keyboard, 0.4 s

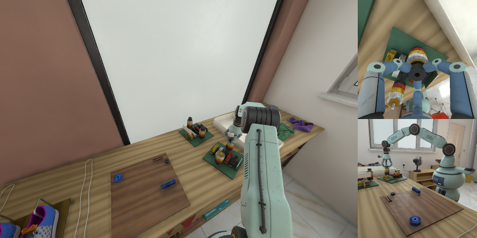R 398 650 635, 0 100 0, 70 0 -72, 26, tips 0 -21 131, 18 10 132, -18 11 131. Base. Camera 780, 0 58 81, 100 0 0

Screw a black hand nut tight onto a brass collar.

> d1 w1 e43 x15 thumb 0 -1 1 index 2 1 2 middle -2 1 2
